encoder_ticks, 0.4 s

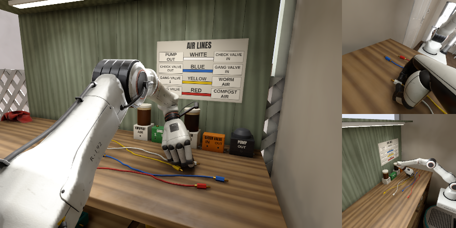R joints -5 47 60 -76 137 125, 649 -78 -1, 10 -35 -93, -96 -26 0, 0, tips 24 50 153, 26 79 155, 9 61 102, -14 57 91, -30 56 82. Torso joints 376. Base. Camera 1 -210 329, 93 32 -19, 34 -94 4
1986,2582,2732,1186,3606,3476,0,24,50,153,26,79,155,9,61,102,-14,57,91,-30,56,82,376,0,0,2048

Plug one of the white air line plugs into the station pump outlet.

1986,2582,2731,1185,3608,3474,0,25,59,149,28,69,151,9,61,95,-14,58,85,-29,57,77,376,0,0,2048
